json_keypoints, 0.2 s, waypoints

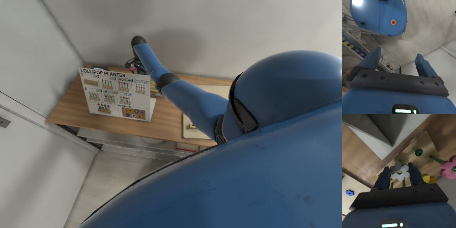R 710 -263 152, -3 8 -100, 96 28 -1, 49. L 138 215 44, 0 0 -100, 0 100 0, 94. Base. Camera 85 -38 794, 41 -29 -87, -58 -82 0
{"right": {"points": [714.1, -273.1, 271.9, 677.0, -272.6, 152.7, 743.7, -253.4, 152.2]}, "left": {"points": [137.9, 214.8, 163.8, 137.8, 271.7, 43.7, 137.7, 157.7, 43.9]}, "base": [0.0, 0.0, 0.000]}

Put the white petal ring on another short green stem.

{"right": {"points": [713.2, -272.4, 255.9, 681.9, -271.3, 136.3, 739.3, -254.8, 136.3]}, "left": {"points": [136.6, 214.9, 163.5, 137.1, 272.0, 43.5, 137.3, 158.0, 43.4]}, "base": [0.2, 0.0, 0.000]}
